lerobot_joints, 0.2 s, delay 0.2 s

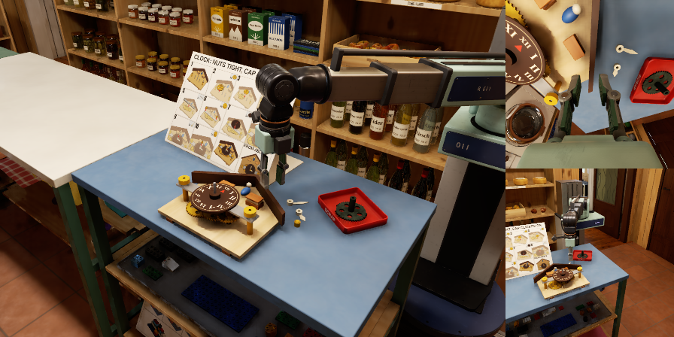R joints 31 97 128 128 0 -96 86, 660 -368 111, 0 -1 -100, -89 45 0, 28. Torso joints 584. Base. Camera 1303 66 621, -67 -52 -53, -61 79 0
{"j1.pos": 31.0, "j2.pos": 96.8, "j3.pos": 128.4, "j4.pos": 128.4, "j5.pos": -0.2, "j6.pos": -96.5, "j7.pos": 85.9, "grip.pos": 30, "t1.pos": 584.4, "forward.pos": 0.0, "left.pos": 0.0, "turn_left.pos": 0.0}

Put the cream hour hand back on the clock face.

{"j1.pos": 29.8, "j2.pos": 92.1, "j3.pos": 93.2, "j4.pos": 93.2, "j5.pos": -0.1, "j6.pos": -92.1, "j7.pos": 77.1, "grip.pos": 30, "t1.pos": 584.4, "forward.pos": 0.0, "left.pos": -0.1, "turn_left.pos": 0.0}
